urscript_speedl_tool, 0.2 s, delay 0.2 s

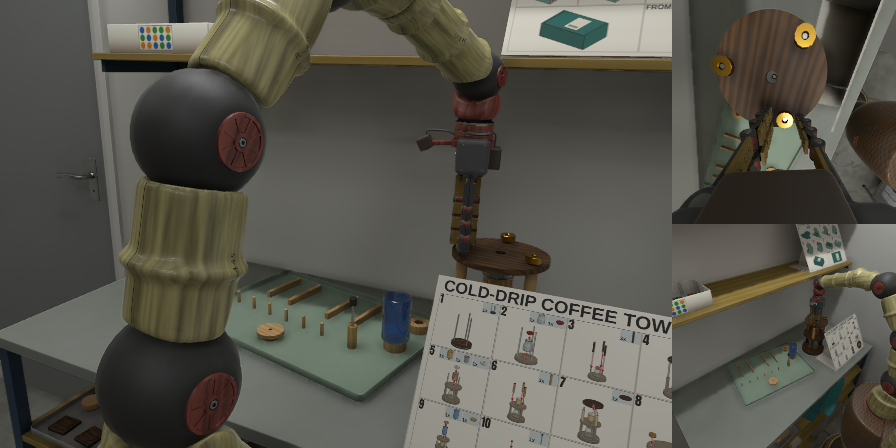R 233 284 896, 0 100 1, -20 1 -98, 37. Base. Camera 1397, 1 28 96, 100 -2 0

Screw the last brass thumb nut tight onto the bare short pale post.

speedl(in_tool([-0.004, 0.001, -0.001, -0.01, -0.03, -2.05]), a=5)
rq_move(183)
set_base([0.000, 0.000, 0.00])
